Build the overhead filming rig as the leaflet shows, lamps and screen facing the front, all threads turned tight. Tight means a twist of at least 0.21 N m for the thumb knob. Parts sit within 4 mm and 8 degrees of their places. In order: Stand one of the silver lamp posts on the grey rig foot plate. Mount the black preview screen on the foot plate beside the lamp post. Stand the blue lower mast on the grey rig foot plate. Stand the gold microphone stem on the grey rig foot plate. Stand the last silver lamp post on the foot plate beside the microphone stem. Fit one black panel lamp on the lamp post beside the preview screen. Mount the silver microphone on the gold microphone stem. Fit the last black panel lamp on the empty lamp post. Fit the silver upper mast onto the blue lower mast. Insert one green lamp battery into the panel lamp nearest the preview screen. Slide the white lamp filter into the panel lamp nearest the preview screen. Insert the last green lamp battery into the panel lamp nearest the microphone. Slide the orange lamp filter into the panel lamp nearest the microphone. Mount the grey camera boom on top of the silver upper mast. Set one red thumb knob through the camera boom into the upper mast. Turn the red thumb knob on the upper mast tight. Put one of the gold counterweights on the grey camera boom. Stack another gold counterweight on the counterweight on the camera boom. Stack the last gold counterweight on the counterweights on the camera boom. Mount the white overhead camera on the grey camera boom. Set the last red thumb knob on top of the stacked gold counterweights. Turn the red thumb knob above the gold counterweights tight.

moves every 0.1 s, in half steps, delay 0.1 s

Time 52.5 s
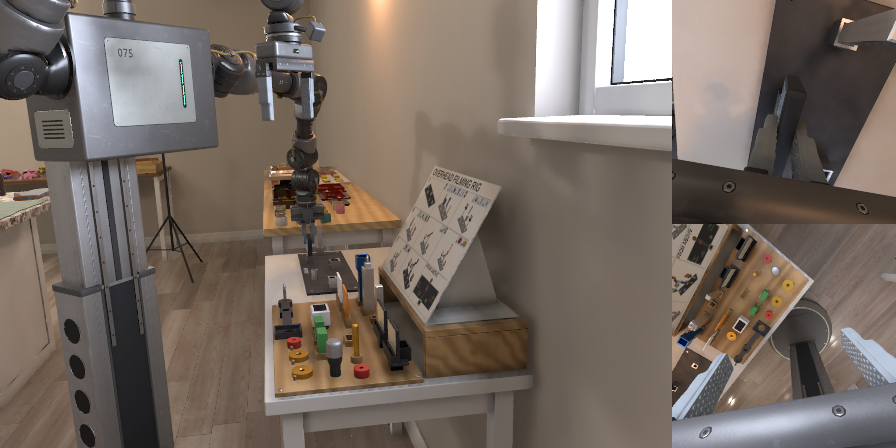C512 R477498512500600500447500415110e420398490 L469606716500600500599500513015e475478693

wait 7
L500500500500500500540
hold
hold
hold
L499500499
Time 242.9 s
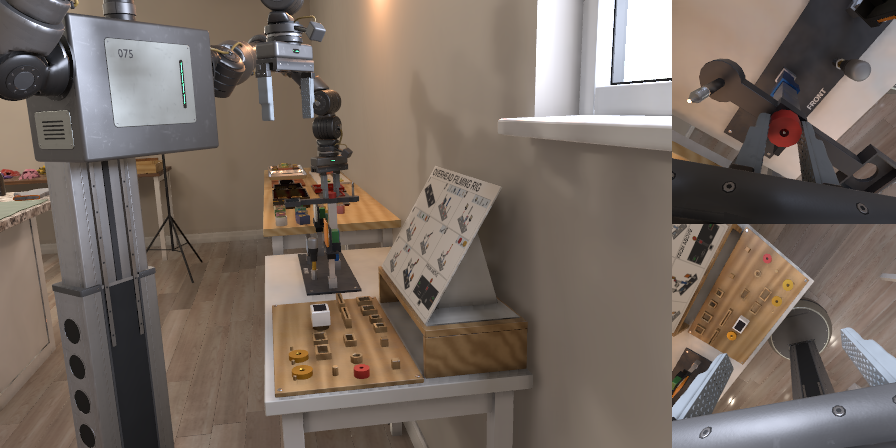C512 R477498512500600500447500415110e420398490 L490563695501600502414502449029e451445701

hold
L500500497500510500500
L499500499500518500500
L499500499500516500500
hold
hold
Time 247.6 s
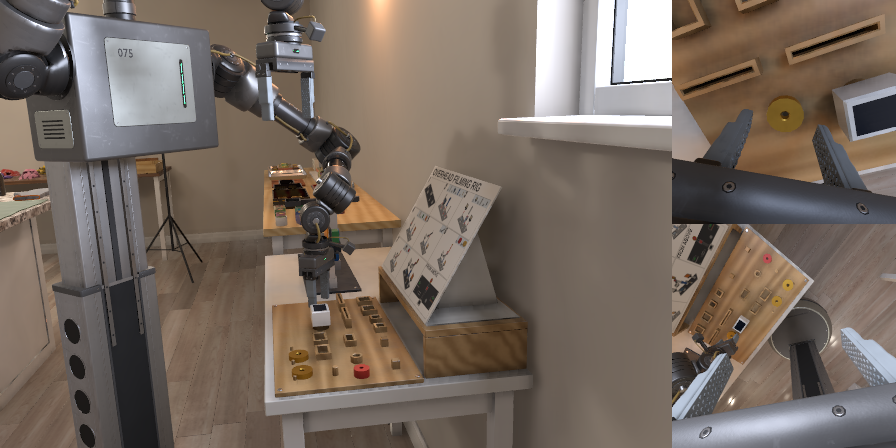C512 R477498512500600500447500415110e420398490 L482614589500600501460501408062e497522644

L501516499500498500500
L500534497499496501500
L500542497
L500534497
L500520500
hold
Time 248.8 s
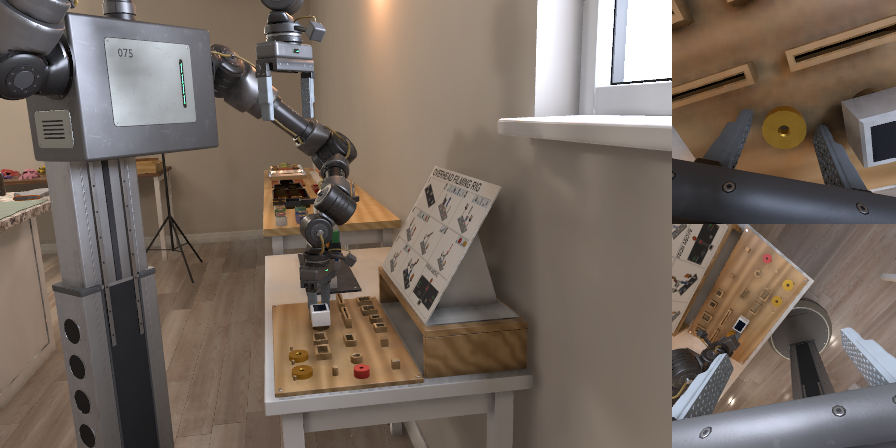C512 R477498512500600500447500415110e420398490 L483622588500600500462500408049e495525644

L499498499500500500460
L499498499500500500490
L499496499499500499490
L500482500501500499490
L500468500
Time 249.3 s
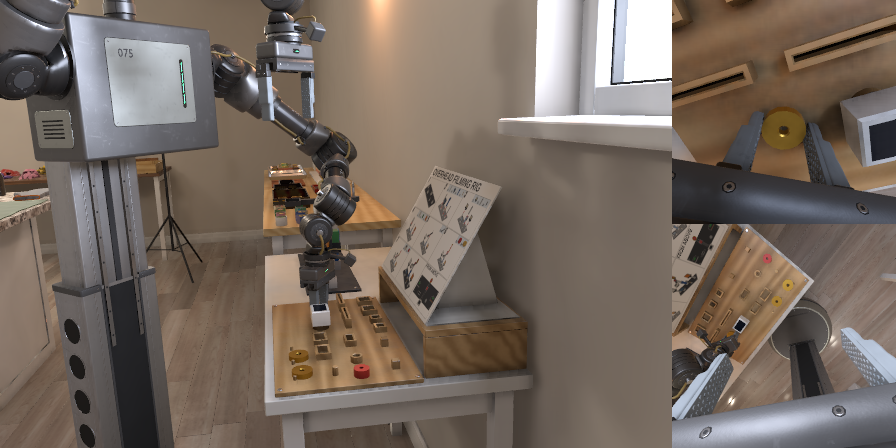C512 R477498512500600500447500415110e420398490 L482621588500600500462500408042e495525644

L501472499500500500500
L500486500
hold
hold
hold
hold
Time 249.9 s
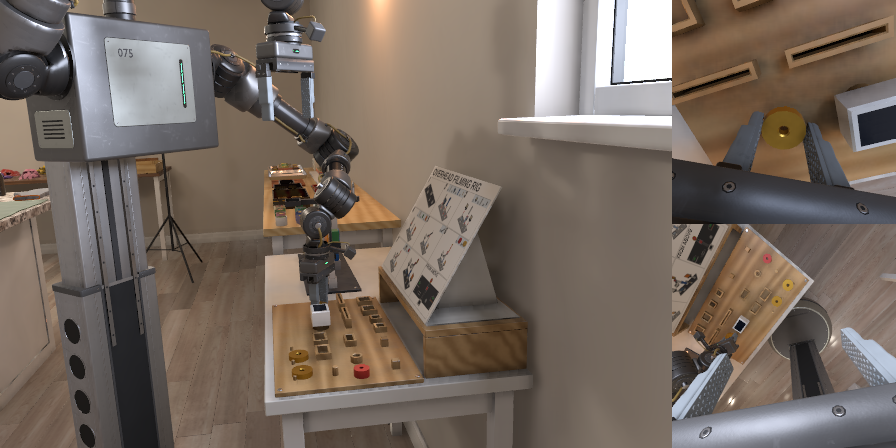C512 R477498512500600500447500415110e420398490 L483617588500600500462500408042e496524644

hold
L508482517
L519462537
L532442560
L538432572
L542428579
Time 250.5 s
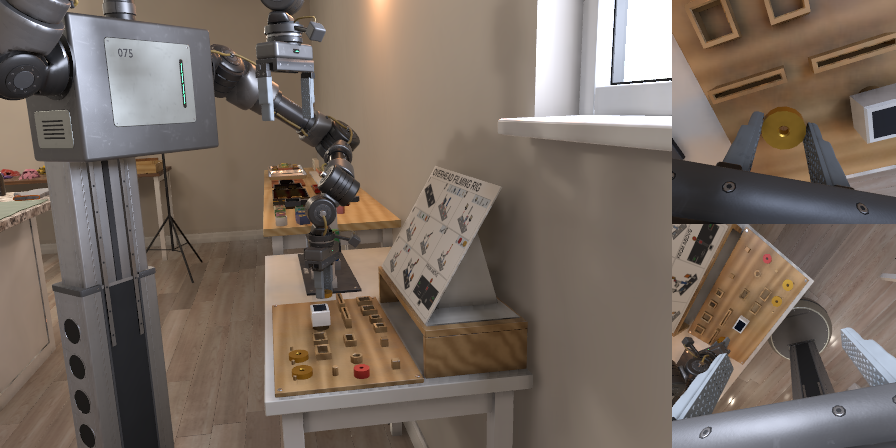C512 R477498512500600500447500415110e420398490 L488608598500600500462500408042e498514654

L542426582
L542424582
L540424583
L538424583
L535424586
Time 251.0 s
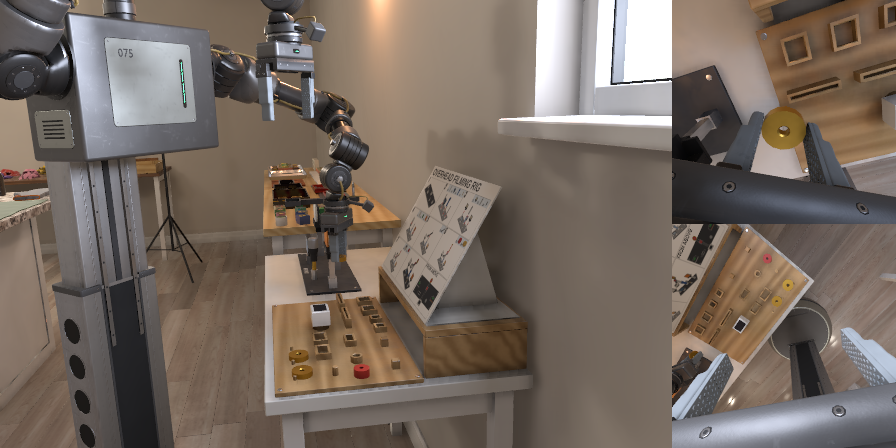C512 R477498512500600500447500415110e420398490 L498590618500600500462500408042e494494673

L530422587
L526422586
L523422585
L518424588
L515424591
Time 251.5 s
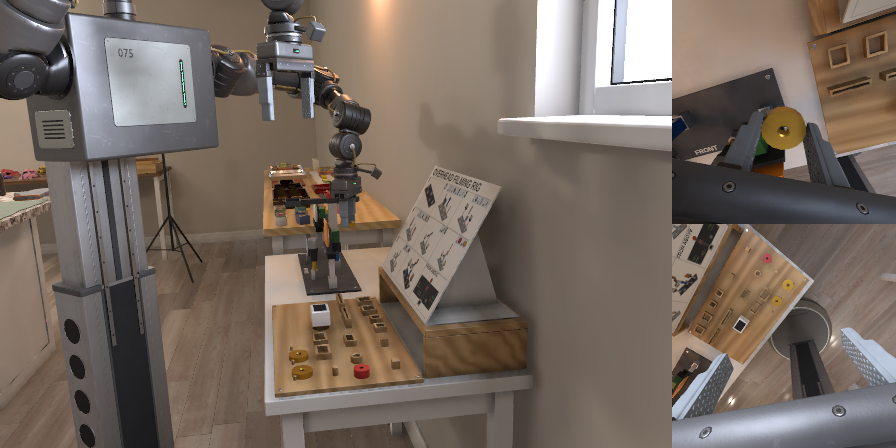C512 R477498512500600500447500415110e420398490 L504571639500600500462500408042e483473688

L510426592
L510432595e433434537
L510436601
L510444604
L509450608
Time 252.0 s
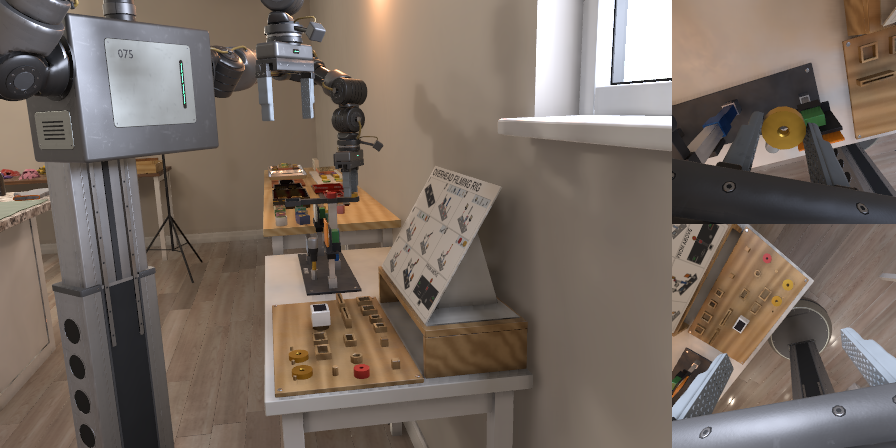C512 R477498512500600500447500415110e420398490 L506555663500600500462500408042e466456697

L509460611
L507468612501498499500
L507478612e466478508
L506488605
L505502581
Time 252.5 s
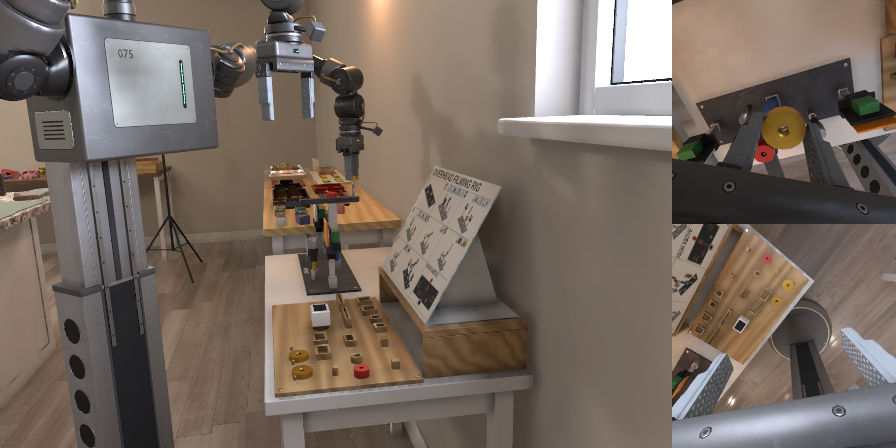C512 R477498512500600500447500415110e420398490 L508548689500600500463500407041e456448700

L503512555
L501514524
hold
hold
hold
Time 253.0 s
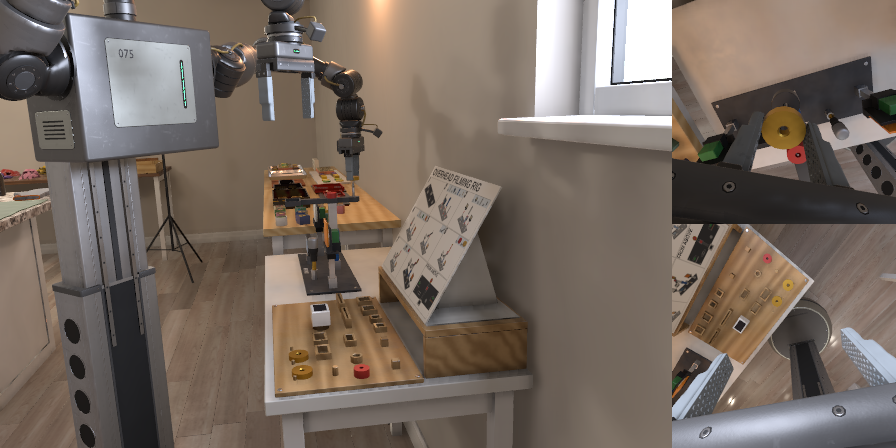C512 R477498512500600500447500415110e420398490 L508550697500600500463500407041e456448700

hold
L501500499
L502502496501500501500
L502506496
L500508497
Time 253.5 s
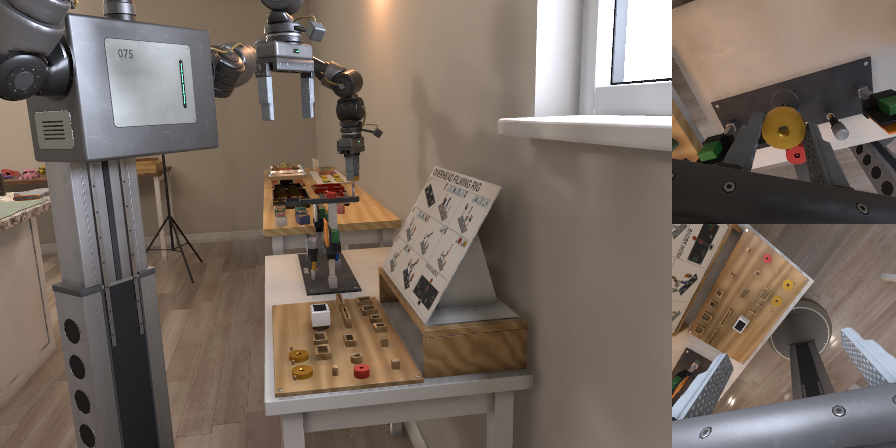C512 R477498512500600500447500415110e420398490 L509550696500600501463500407041e457448700

L499510499
L499512499
L499512499
L500512500
L500512500
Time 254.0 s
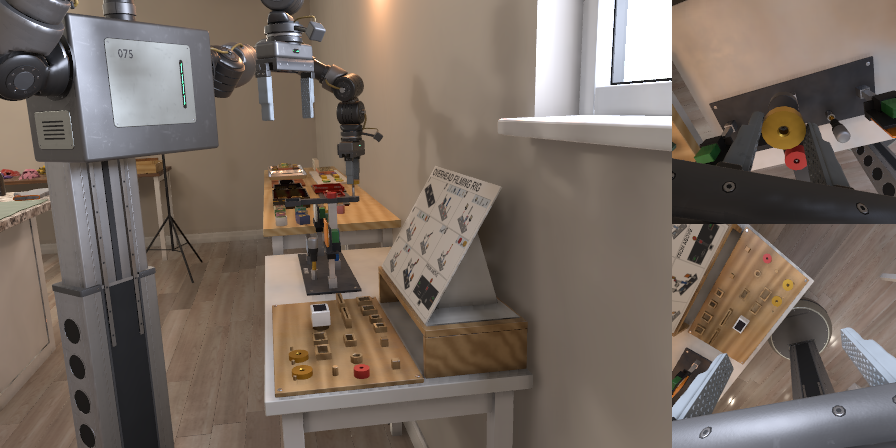C512 R477498512500600500447500415110e420398490 L509553696500600501463501407041e458449700

L500512500
L499510499
L499510499
L499510499
L499512499
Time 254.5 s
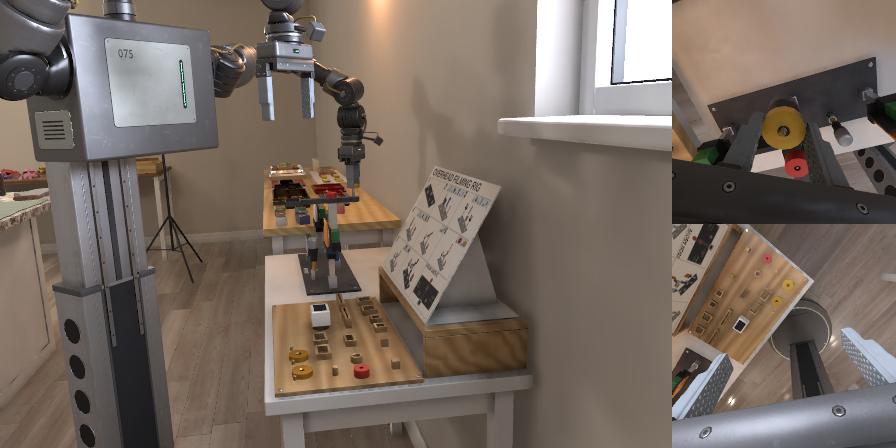C512 R477498512500600500447500415110e420398490 L509557696500600501463501407041e459451699

L499512499
L500512500
L500510500
L500510500
L499510499
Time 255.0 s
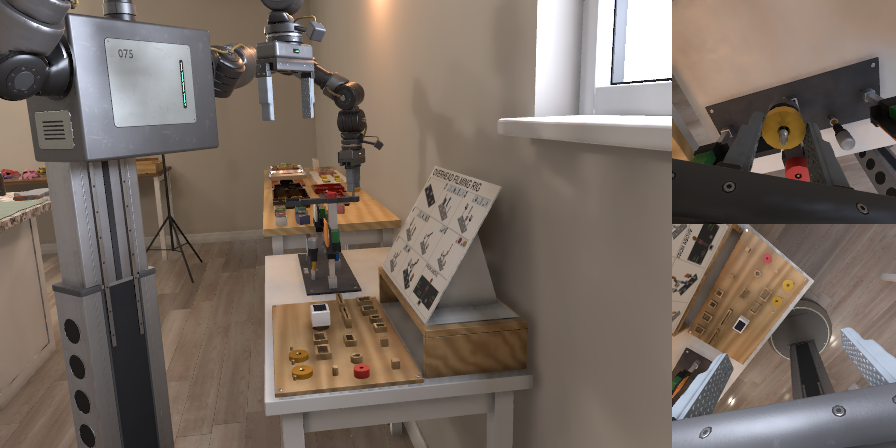C512 R477498512500600500447500415110e420398490 L509560696500600501463500407041e460452699

L497510500
L500512500
L500512500
L500512500
hold
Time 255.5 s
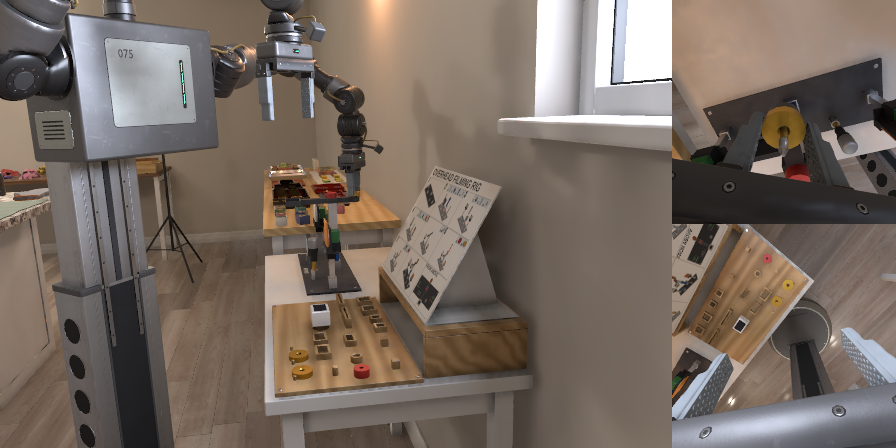C512 R477498512500600500447500415110e420398490 L509563696500600501463501407041e461453699

L499502499
L499500499
hold
hold
L500500500499500501521
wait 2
